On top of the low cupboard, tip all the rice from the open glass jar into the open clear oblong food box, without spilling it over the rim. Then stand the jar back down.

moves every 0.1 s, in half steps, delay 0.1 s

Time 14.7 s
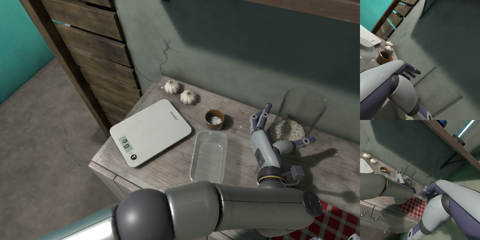C555 R526582249501600500566499575105t516488636i528615637m506616638r482616634 L563638342575514564565500424106t517515635i529383636m505381636r482381632

L528508524i500501500m500502501
L520504517
L511502509
hold
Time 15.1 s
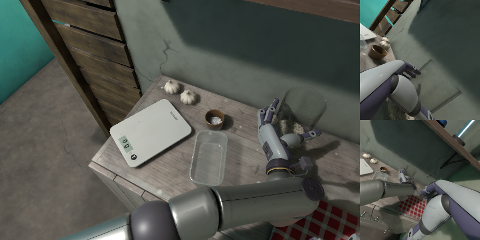C555 R526582249501600500566499575105t516488636i528615637m505616638r482616634 L567639346575514564565500424106t517515635i529384636m506382637r482382633

Lt500499500
hold
Li500502501m500503501r500504501
Li500504502m500505501r501506501
Lt500501500m500505501
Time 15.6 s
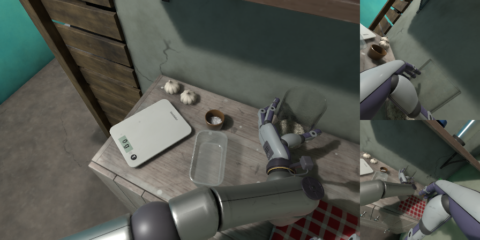C555 R526582249501600500566499575105t516488636i528615637m505616638r482616634 L567639346575514564565500424106t517514635i528385637m506384638r482384634

Li500503501m500505500r500505500
Li500505500m500505500r500504500
Lm500504500r500504500
Lt500499500i500504500m500505500r500505500
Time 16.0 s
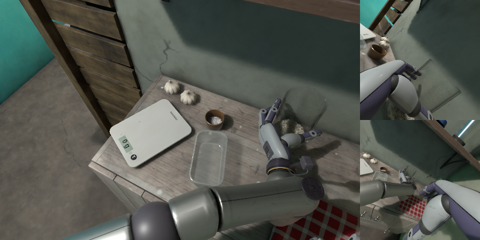C555 R526582249501600500566499575105t516488636i528615637m506616638r482616634 L567639346575514564565500424106t517515635i528391638m506391638r483390634

Li500504500m500505500r500505500
Li500505500m500505500r500505500
Lm500505500r500505500
Li500504500m500505500r500505500
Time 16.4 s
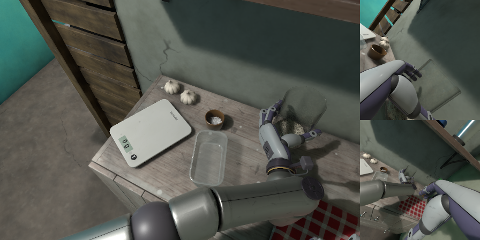C555 R526582249501600500566499575105t516488636i528615637m506616638r482616634 L567639346575514564565500424101t517514635i527396638m505397638r483397634

Li500504500m500505500r500505500
Li500505500m500505500r500499500
Lt500491503i500501500m500500499r500501500
Lt500479505i500506501m500503500r500502500
Lt501467504i499513500m500508499r500504500
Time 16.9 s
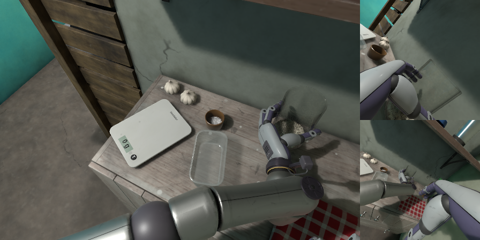C555 R526582249501600500566499575105t516488636i528615637m505616638r482616634 L567639346575514564565500424097t517512635i527399638m506399638r484398634

L500498500t501460502i498521500m500513499r500506500
L497488501t501464502i498522500m500514499r501507500
L494474499
L490448494r501508500
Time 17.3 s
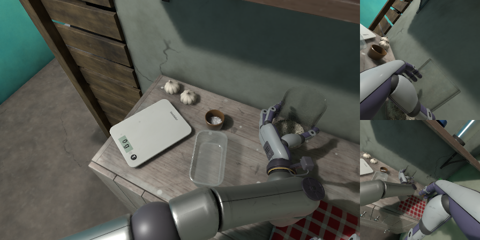C555 R526582249501600500566499575105t516488636i528615637m506616638r482616634 L567639346575514564565500424091t515506637i527399638m506399638r484397634

L484426492500500500500t504466502
L467412489502500508500
L449410487503500518500
L435422488503500525500t506466502
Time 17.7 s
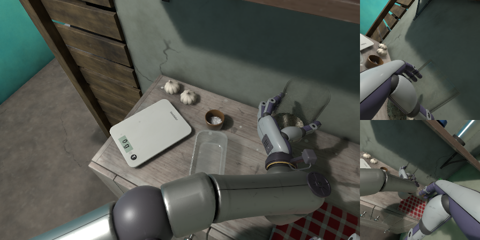C555 R526582249500600500566499575105t516488636i528615637m506616638r482616634 L561624344575517564565504424091t514507636i527399638m506399638r484397633

L427440488504500531500
L423456488506502536500
L423468488507502537500
L419478487507500537500
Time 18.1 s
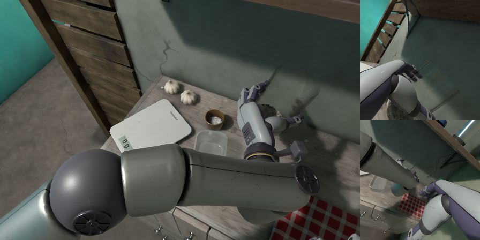C555 R526582249500600500566499575105t516488636i528615637m506616638r482616634 L545613341570531564560522423091t516507636i527400638m505400638r484398634

L414484487506500536500
L408492486506500536500
L406500484507502537500
L404508483507502537500
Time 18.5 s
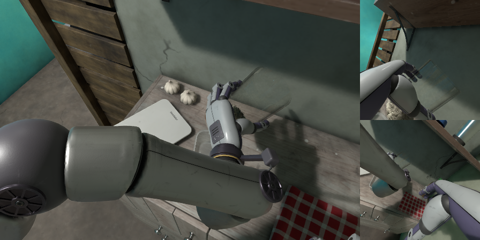C555 R526582249500600500566499575105t516488636i528615637m505616638r482616634 L526612338560545566551541425091t517508636i527400638m505400638r484399634

L399516485506500536500
L402524484507500535500
L404532483508500536500
L409538484507498537500
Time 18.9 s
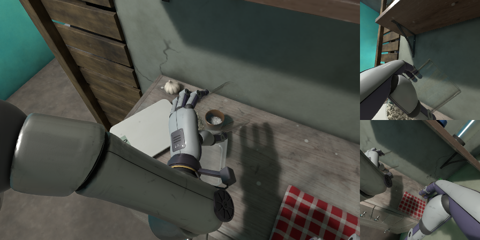C555 R526582249500600500566499575105t516488636i528615637m505616638r482616634 L504616334548556568537557427091t518508636i527400638m505401638r484399634

L413544484506498536500
L427546485506500532500
L444542489505500526500t500465502
L460532492505498519500
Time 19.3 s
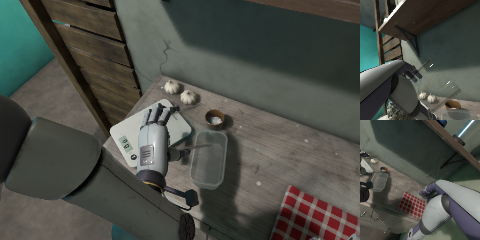C555 R526582249500600500566499575105t516488636i528615637m506616638r482616634 L487626331534562570522567430091t518508636i527400638m506401638r484400634

L475520494502498513500
L489508495500500507500
L494500499
hold
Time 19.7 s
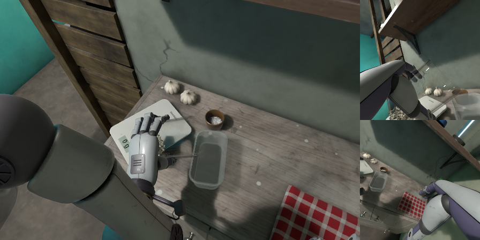C555 R526582249501600500566499575105t516488636i528615637m505616638r482616634 L482631330529564571517570431091t518509636i527401638m505401638r484400634

Lt499465503r500506500
hold
hold
hold
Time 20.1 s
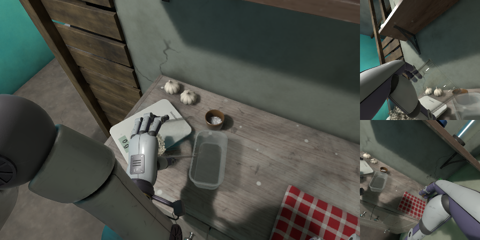C555 R526582249501600500566499575105t516488636i528615637m506616638r482616634 L482631331529564571517570431091t517509636i527401638m505401638r484400634

hold
L501496498500500507500
L501496498502500513500
L504494498504500517500
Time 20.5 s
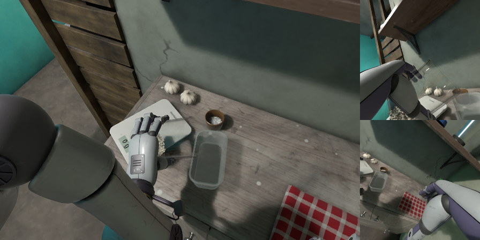C555 R526582249501600500566499575105t516488636i528615637m506616638r482616634 L482631331527564572515571431091t517509636i527401638m506401638r484400634

L507492497504500524500t499464503i499518500m500510499
L511492497507500530500
L513490498508500536500
L514488497507500537500
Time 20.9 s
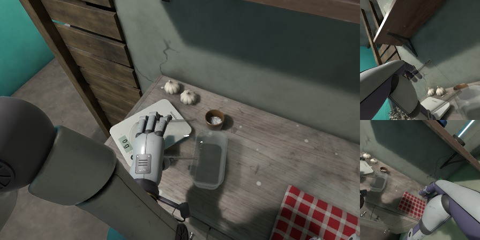C555 R526582249501600500566499575105t516488636i528615637m506616638r482616634 L483630331515565575502575434091t517509636i527401638m506401638r484400634

L514484497507500537500
L517484496507500535500
L518484494506500532500t498465503i499518500
L516486493505500529500
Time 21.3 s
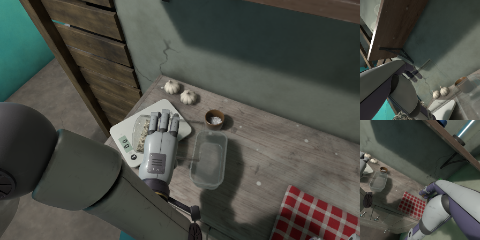C555 R526582249501600500566499575105t516488636i528615637m506616638r482616634 L486628330497563578481576438091t517509636i527401638m506401638r484400634

L515488495506500525500
L514488497504502521500
L511490497503502518500
L511490497504500517500
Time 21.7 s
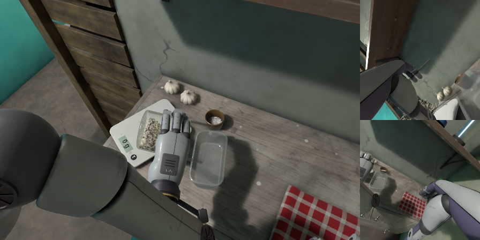C555 R526582249501600500566499575105t516488636i528615637m506616638r482616634 L488626330487558580468574441091t517509636i527401638m506401638r484400634

L512492496504500517500
L510490495504500517500
L509492496504500517500t497465503i499518500
L511492497502500515500
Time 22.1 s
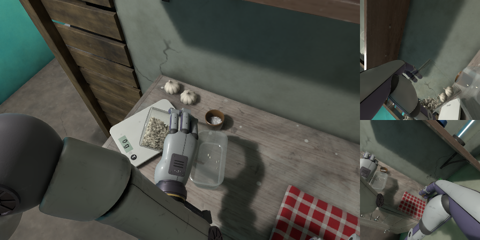C555 R526582249501600500566499575105t516488636i528615637m506616638r482616634 L490624329480554582459571443091t517509636i527401638m505401638r484400634

L511492497502500515500
L512490496504500517500t500459501i499519499m500511498r500505500
L512492496504500517500
L512492496502502515500
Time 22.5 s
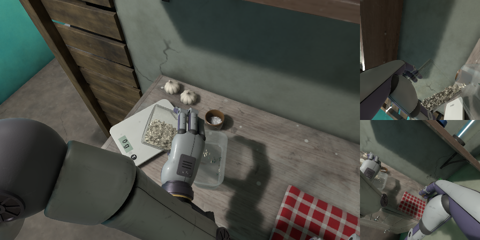C555 R526582249501600500566499575105t516488636i528615637m505616638r482616634 L493623329473549583451567444091t518508636i527401638m505401638r484400634

L512494496502502515500
L512494496502500515500
L514494497504500517500
L511494497504500517500
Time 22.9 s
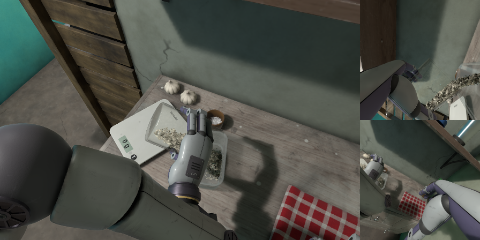C555 R526582249501600500566499575105t516488636i528615637m505616638r482616634 L495622328468544584444562446090t519508636i527401638m505401638r484400634

L511494497503500514500
L509496496503500511500
L509496496503500511500
hold
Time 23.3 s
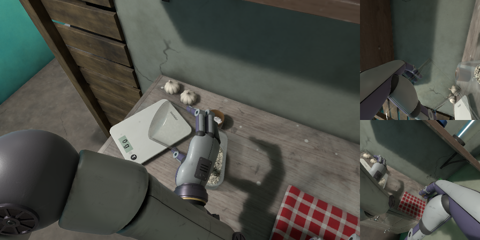C555 R526582249501600500566499575105t516488636i528615637m505616638r482616634 L497621328464539585438558447090t520508636i527401638m505401638r484400634

hold
L500498500
hold
hold
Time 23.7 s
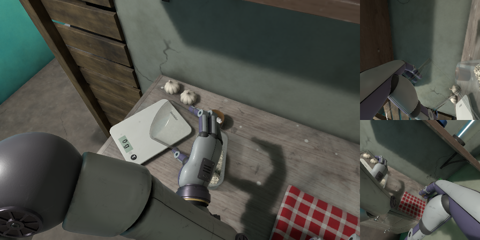C555 R526582249501600500566499575105t516488636i528615637m505616638r482616634 L497621328464538585437557448090t520508636i527401638m506401638r484400634

hold
hold
L496498500498500496500
L493498500498500492500
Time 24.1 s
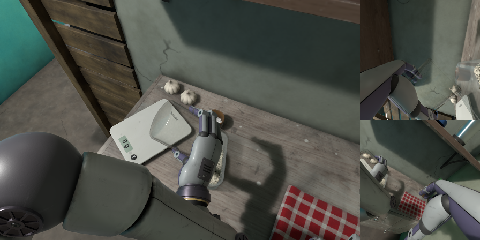C555 R526582249501600500566499575105t516488636i528615637m506616638r482616634 L497621328464539585437558447090t520508636i527401638m506401638r484400634

L487498502496500483500
L482500503495500478500
L476504504495500471500
L474506505492500467500
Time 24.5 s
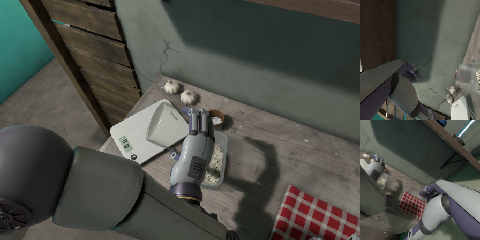C555 R526582249501600500566499575105t516488636i528615637m506616638r482616634 L494623329472547584448565446090t520508636i527401638m505401638r484400634

L474508505492500464500
L475508503492498464500
L476508504492498464500
L476508504492500464500
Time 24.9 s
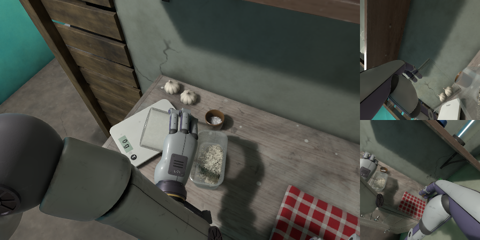C555 R526582249501600500566499575105t516488636i528615637m506616638r482616634 L489626329486558580467574441090t520508636i527401638m506401638r484400634

L476510504493500465500
L477508502493498465500
L482508503492498464500
L485506502492500464500
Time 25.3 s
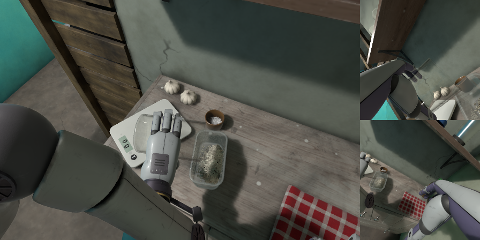C555 R526582249501600500566499575105t516488636i528615637m505616638r482616634 L485628330503564577488576437090t519508636i527401638m506401638r484400634

L487502502493500465500
L492498502492500464500
L500492504492500464500
L511484505492498464500t500460501
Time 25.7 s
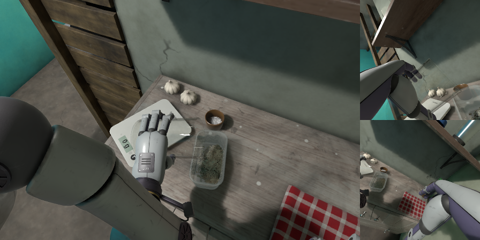C555 R526582249501600500566499575105t516488636i528615637m505616638r482616634 L484629331521565573509573432090t518508636i527401638m505401638r484400634

L529474506493498465500
L545464507494500464500
L560458509493500465500
L574456510492500464500t502460501
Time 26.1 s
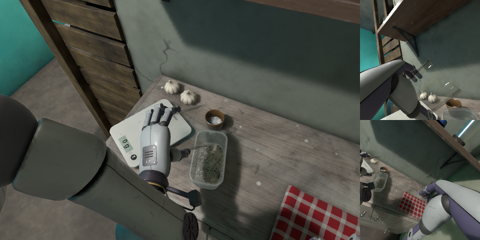C555 R526582249501600500566499575105t516488636i528615637m506616638r482616634 L494622333538561570528564429090t518508636i527401638m506401638r484400634

L586458513492500464500
L591462512493500465500
L594468511494498464500
L596476512493498463500
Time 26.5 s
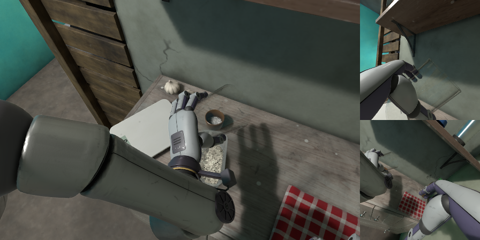C555 R526582249501600500566499575105t516488636i528615637m505616638r482616634 L514614336553552567545550426090t518508636i527401638m505401638r484400634

L596486512493500463500
L591492512494500464500t503460501m500512499
L592502510494500464500
L590510511493500463500
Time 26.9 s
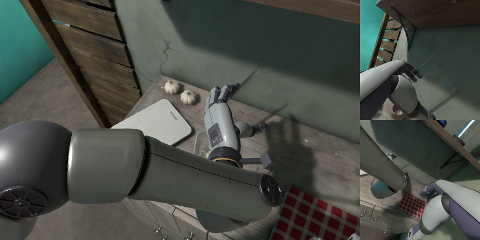C555 R526582249501600500566499575105t516488636i528615637m506616638r482616634 L535613339565539566558531425090t518508636i527401638m506401638r484399634

L584520509494500464500t504460501i498520500
L581528510494500464500
L581544510493500465500
L575556511495498466500t505460501
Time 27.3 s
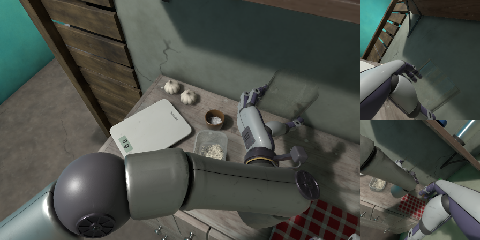C555 R526582249501600500566499575105t516488636i528615637m506616638r482616634 L554619341573523565564511424090t518507636i527400638m506400638r484399634

L564570511495500474500
L548574511496500483500
L528562508500500493500
L514546504
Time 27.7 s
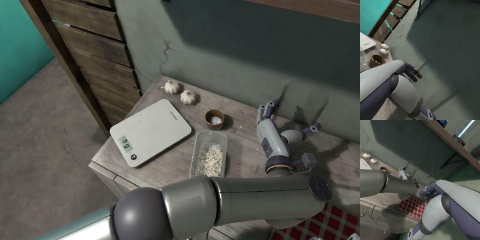C555 R526582249501600500566499575105t516488636i528615637m505616638r482616634 L565633343575515565566500425090t518507636i527400638m506400638r484399634

L507530504t506460500r500506500
L503520502
L502510501
L502506501
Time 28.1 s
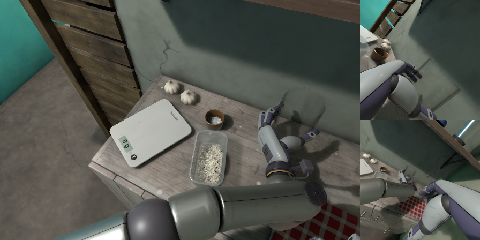C555 R526582249501600500566499575105t516488636i528615637m506616638r482616634 L566638344575514565565501424090t519507636i527400638m505400638r484399634

L500504500498500499500
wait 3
L498500499t502480502i499511500m500507499r500503500
Lt499500500i500499500m500499500r500499500
Lt500501500
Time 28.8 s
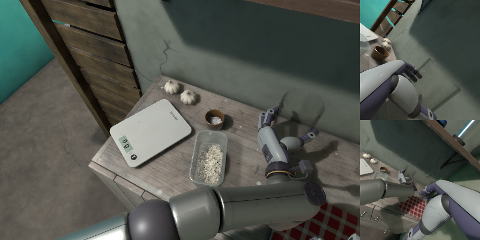C555 R526582249501600500566499575105t516488636i528615637m506616638r482616634 L566639344575514565565500424091t519508636i527400638m506400638r484399634

L498500499500500500500t501501500i500498500m500498500r500498500
Lt502500501i500498500m500498500r500498500
Lt502500501i500497500m500497500r500497500
Lt501504499i501490500m500488500r499491500
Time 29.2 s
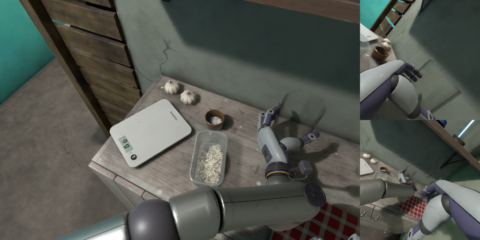C555 R526582249501600500566499575105t516488636i528615637m506616638r482616634 L565639344575514565565500424098t518512635i527397638m505398638r484397634

Lt500510496i501486498m500484498r499487499
L491498495t500510495i501488497m500486498r499487498
L482496484t499506496m500493498
L466490472t499498500
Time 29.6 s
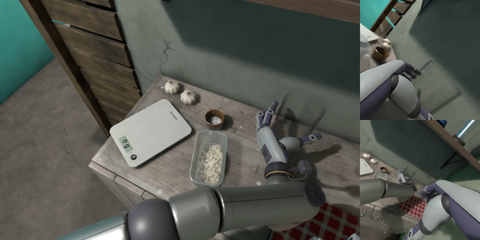C555 R526582249501600500566499575105t516488636i528615637m506616638r482616634 L564639343575514565565500424106t518522632i529383636m505381636r482383632

L451482465t499495503
L438470459t500495503r500499500
L433466456
L435462460t500498500
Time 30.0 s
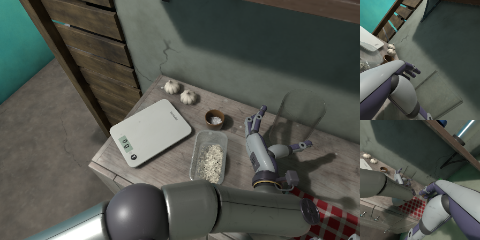C555 R526582249500600500566499575105t516488636i528615637m506616638r482616634 L553634335575514564565500424106t517517634i529381635m506380636r482380632

L446464469
L461472479
L475482487
L489492495
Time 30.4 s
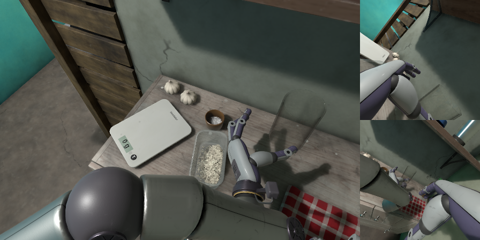C555 R526582249500600500566499575105t516488636i528615637m506616638r482616634 L542627329575514564565500424106t517516634i529381635m506380636r482380632

hold
hold
hold
hold
